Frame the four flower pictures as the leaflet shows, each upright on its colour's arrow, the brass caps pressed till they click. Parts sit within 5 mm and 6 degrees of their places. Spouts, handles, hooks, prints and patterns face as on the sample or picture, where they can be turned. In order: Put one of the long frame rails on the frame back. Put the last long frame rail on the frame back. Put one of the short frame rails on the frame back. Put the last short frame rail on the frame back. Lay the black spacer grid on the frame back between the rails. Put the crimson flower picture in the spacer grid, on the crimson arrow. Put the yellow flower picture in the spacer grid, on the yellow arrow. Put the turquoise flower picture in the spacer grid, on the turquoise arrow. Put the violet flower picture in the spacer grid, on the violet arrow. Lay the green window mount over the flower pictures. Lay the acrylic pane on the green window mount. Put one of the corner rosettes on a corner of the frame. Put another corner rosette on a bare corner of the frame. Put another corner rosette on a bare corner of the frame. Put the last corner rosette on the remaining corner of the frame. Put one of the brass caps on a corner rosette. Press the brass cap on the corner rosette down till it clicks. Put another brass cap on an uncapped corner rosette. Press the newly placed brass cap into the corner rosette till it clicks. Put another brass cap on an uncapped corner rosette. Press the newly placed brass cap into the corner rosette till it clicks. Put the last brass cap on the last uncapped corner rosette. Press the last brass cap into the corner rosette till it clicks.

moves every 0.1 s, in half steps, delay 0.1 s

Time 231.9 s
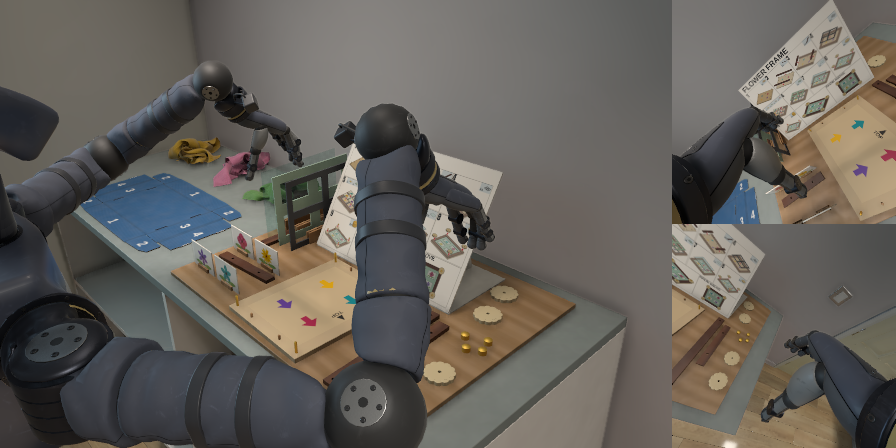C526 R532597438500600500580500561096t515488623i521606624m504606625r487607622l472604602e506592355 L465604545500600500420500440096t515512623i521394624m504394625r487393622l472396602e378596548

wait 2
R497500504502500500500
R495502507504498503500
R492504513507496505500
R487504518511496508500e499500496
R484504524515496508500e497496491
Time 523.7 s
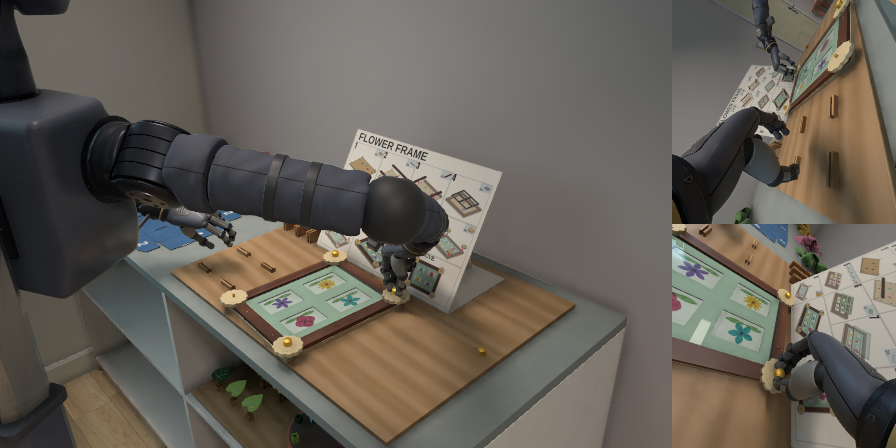C526 R525666523501600500462500593008t515534624i524558625m506557625r491540559l479540554e516580436 L424660572550582528416538539048t515485624i523422625m506421625r490460566l479461560e309594567

hold
Ri499494498r499501499l500501498
hold
Rt500508498i499496499m500497499r500501499
Rt500503499i499499499m500499499r501500500l500500501
Rt500499500i500501500m500501500r501499501
Rt500498500i500502500m500502500r500499501
Rt500497500i500503500m500503500l500499501
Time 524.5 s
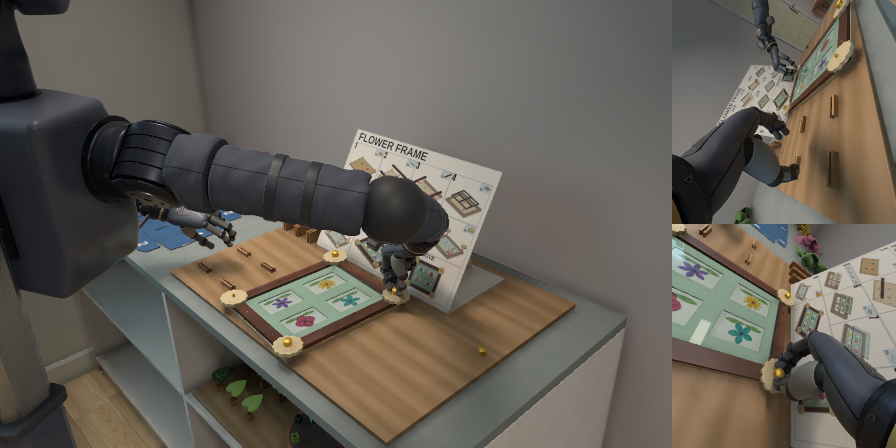C526 R525665523501600500462500593012t515531625i524559626m506558625r491540558l478541552e516580436 L424660572550582528416538539048t515485624i523422625m506421625r490460566l479461560e309594567

Rt500496500i500504500m500504500
Rt500495500i500507500m500508500r500500502l500500502
Rt500497500r500501505l500500503
Rl501500503
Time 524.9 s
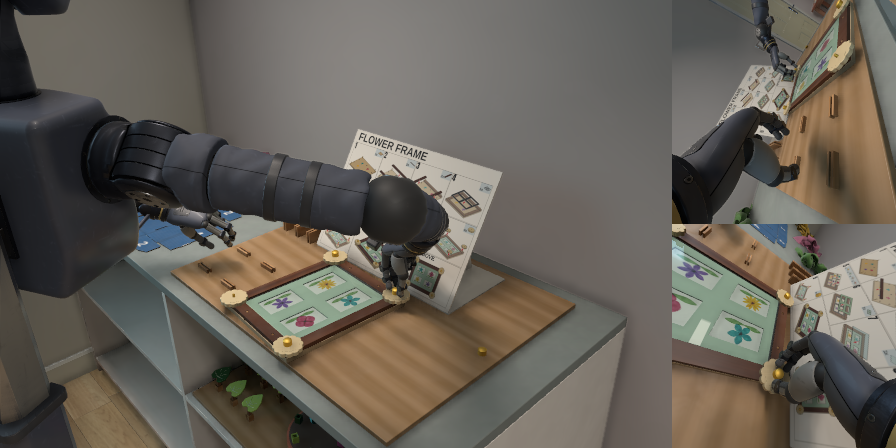C526 R525665523501600500462500593023t515527625i524565625m506565625r491540559l478540554e516580436 L424660572550582528416538539048t515485624i523422625m506421625r490460566l479461560e309594567

Rr500499503l500500503
R500498500r499500502l500500502
R500488500r499500502l500500502
R502476498r500500502l501499502
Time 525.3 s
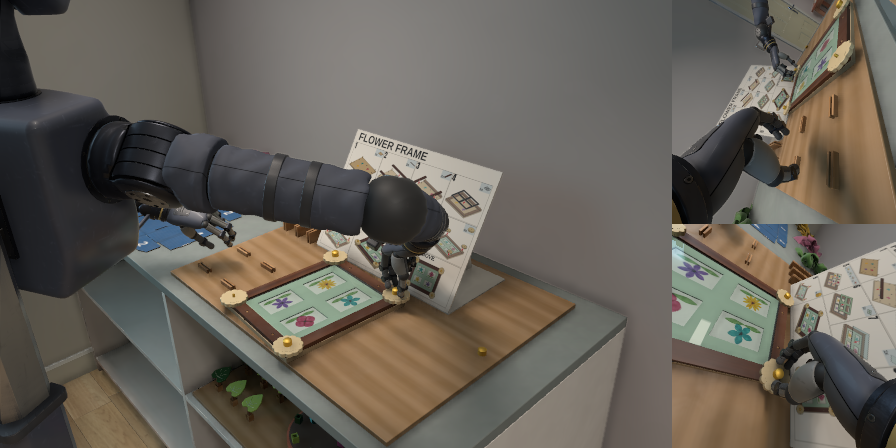C526 R525664523501600500462500593025t515526625i524567625m506567625r490540564l478540558e516579435 L424661572550582528416538539048t515485624i523422625m506421625r490460566l479461560e309594567

R515466484r500500502
R532464464
R551482443500498500500
R564504429
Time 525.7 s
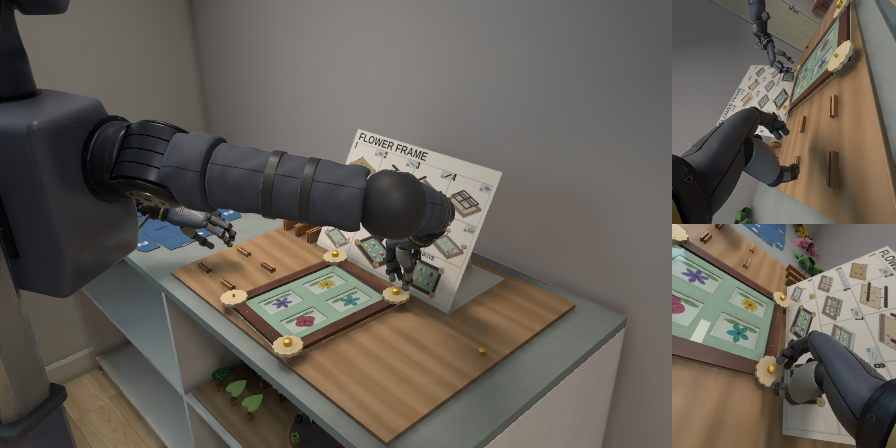C526 R530658518501600500462500593026t515526625i524567625m506567625r490540566l479539559e516575430 L424661572550582528416538539048t515485624i523422625m506421625r490460566l479461560e309594567

R568514424500496500500
R568516424
R566516423500498500500
R567516421500496500500
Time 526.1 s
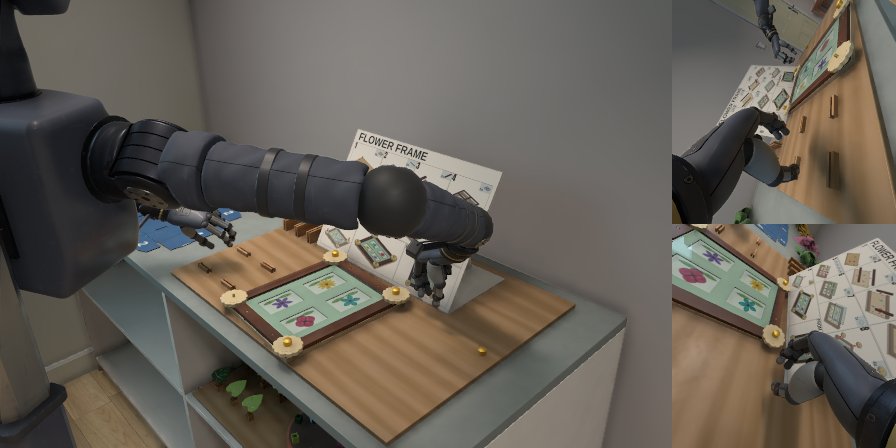C526 R544661502501600500460500592026t515526625i524567625m506567625r490540566l479539559e515573427 L424660572550582528416538539048t515485624i523422625m506421625r490460566l479461560e309594567

R567516421
R566516425498496500500
R557518432498496500500
R541520442500496500500
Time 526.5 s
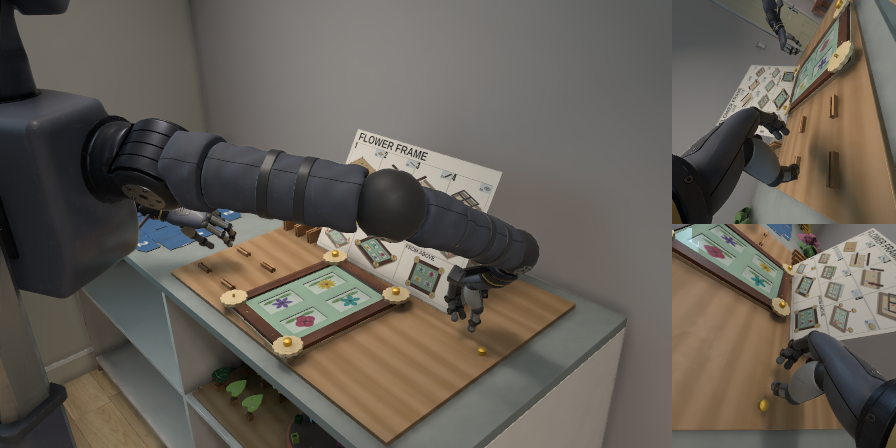C526 R558664486501600500458500591026t515526625i524567625m506567625r490540566l479539559e515577429 L424660572550582528416538539048t515485624i523422625m506421625r490460566l479461560e309594567

R522514463
hold
hold
hold
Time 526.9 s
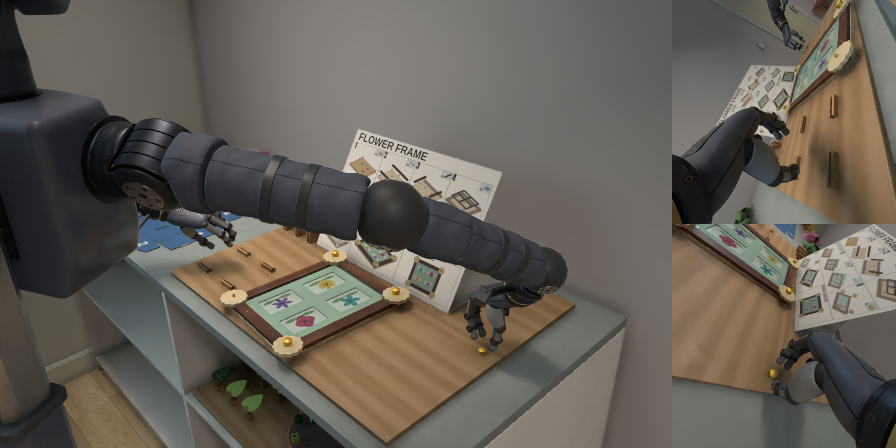C526 R562667479500600500456500590026t515526625i524567625m506567625r490540566l479539559e515579430 L424660572550582528416538539048t515485624i523422625m506421625r490460566l479461560e309594567

R497512504498500500500
R497524508
R497528508
R500522502
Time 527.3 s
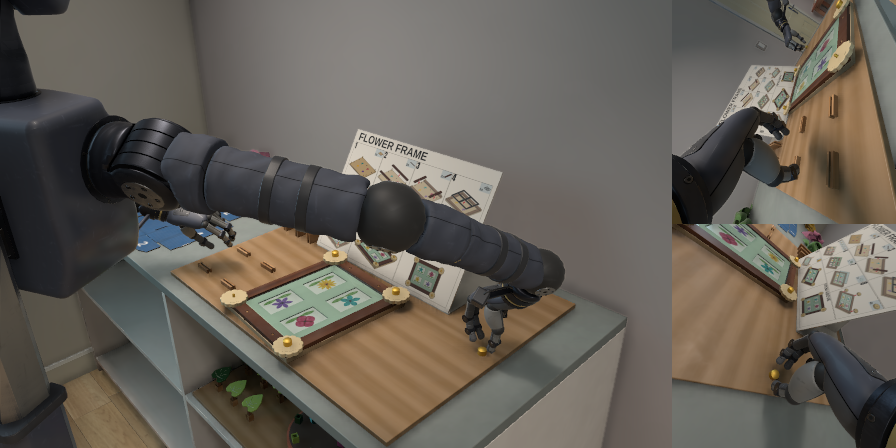C526 R562670480500600500456500590026t515526625i524567625m506567625r490540566l479539559e515582432 L424660572550582528416538539048t515485624i523422625m506421625r490460566l479461560e309594567

R500514500
R498508500
R498504500
R500502500
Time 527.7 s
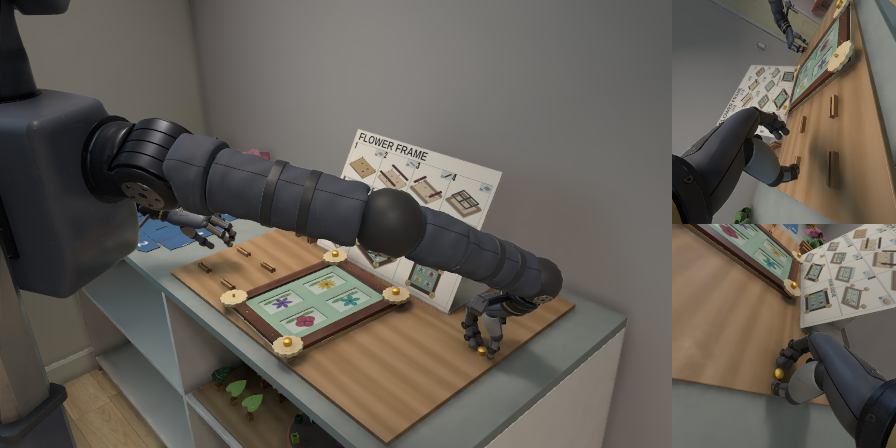C526 R562673480500600500456501590026t515526625i524567625m506567625r490540566l479539559e515583433 L424660572550582528416538539048t515485624i523422625m506421625r490460566l479461560e309594567

hold
Rt500505500i500495500m500496500
Rt500506500
Ri500494500m500496500
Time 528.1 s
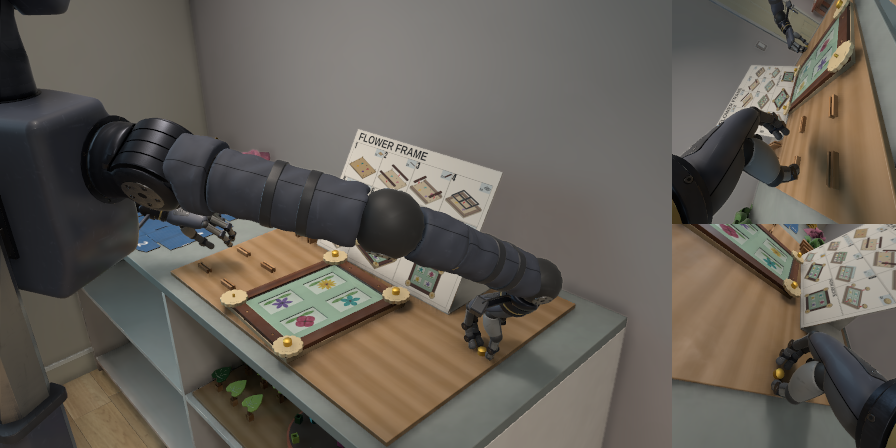C526 R562673480500600500456501590019t515530625i524564626m506564625r490540566l479539559e515583433 L424660572550582528416538539048t515485624i523422625m506421625r490460566l479461560e309594567

Rt500505500i500494500m500495500
Rt500505500i500494500
Rt500506499i500494499m500495500
Rt500502499i499499499m500495500
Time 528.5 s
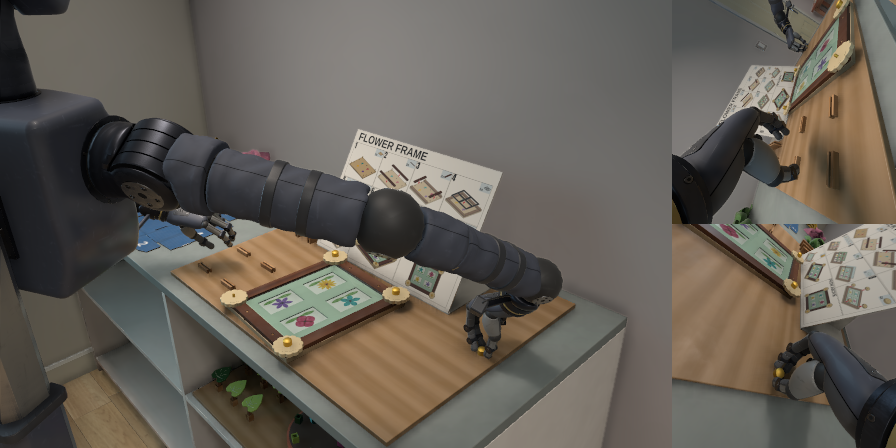C526 R562673480501600500456501590011t515533625i525558626m506559625r490540566l479539559e515583433 L424660572550582528416538539048t515485624i523422625m506421625r490460566l479461560e309594567

Rm500495500
Rt501506498i499496499m500500499
Rt501511497i499493498m500499498r500500497l500500498
R500498500t500509498i499494499
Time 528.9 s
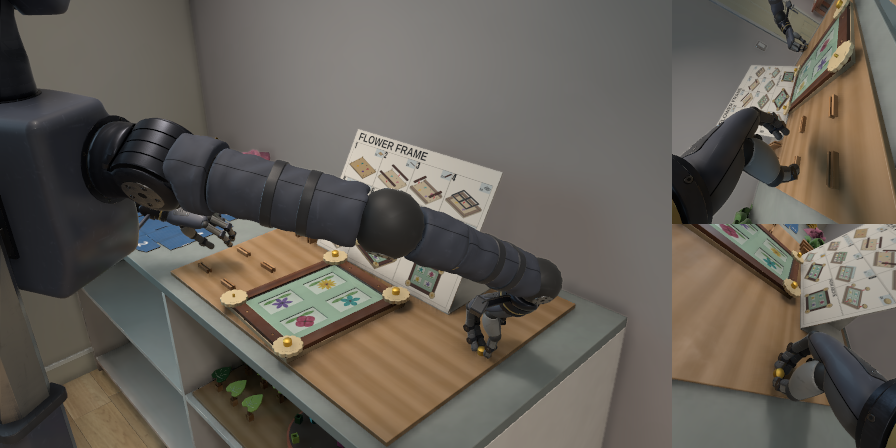C526 R562673480500600500456501590009t515534624i524558626m506558625r490540564l479539558e515583433 L424660572550582528416538539048t515485624i523422625m506421625r490460566l479461560e309594567

R500492500i499495499r500500497l501500497
R496482501r500500497
R479476507500498500500t502507498r500500497l501501498
R455476515500496500500m500497499l500500498
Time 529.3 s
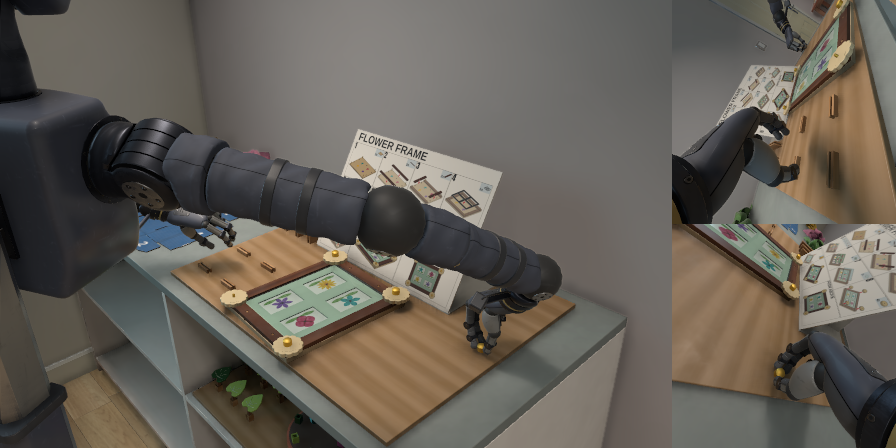C526 R560670481501600500456501590009t514534624i524558626m506558625r490540561l479540556e515580431 L424661572550582528416538539048t515485624i523422625m506421625r490460566l479461560e309594567

R427482525500492500500
R406488534500490500500r500501498l500501498
R395490538500488502500t501508498i499494498
R393490538500488502500
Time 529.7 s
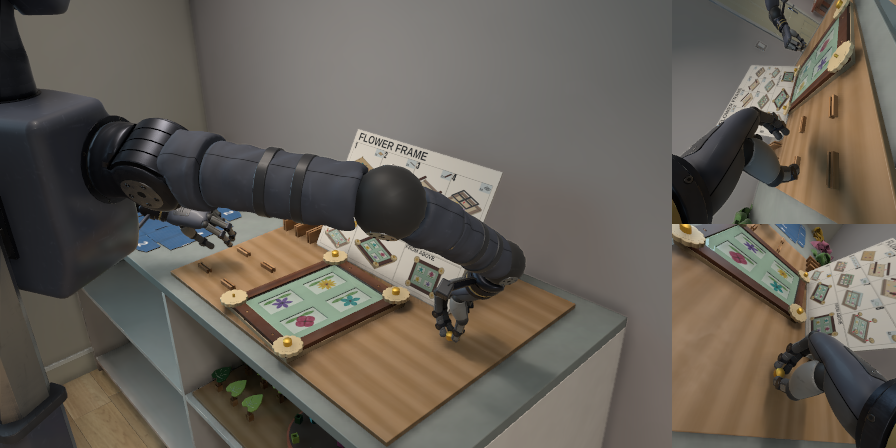C526 R542667488501600499450501587009t515534624i524558626m506558625r490541559l479541553e515570424 L424660572550582528416538539048t515485624i523422625m506421625r490460566l479461560e309594567

R393492538500488500500r500501499
R393492538502490500500t501509498l500500499
R395490540502490502500r500501499
R395490540500488502500r499501499
